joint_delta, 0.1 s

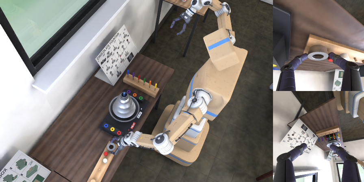R joints 94 70 -57 110 -83 24 -9, 400 -300 376, 32 55 -77, -86 50 0, 65, tips 0 -41 146, 0 40 147. L joints 56 77 -96 83 -18 -22 28, 410 623 37, 51 28 -81, -49 87 0, 58, tips 0 37 146, 0 -37 146. Torso joints 542. Base. Camera 104 993 1647, 20 -46 -87, -88 -48 5

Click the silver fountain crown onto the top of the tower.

R500500500500500500500501t500500500i500500500 L497496499494504502499481t500495500i500505500 B500500500
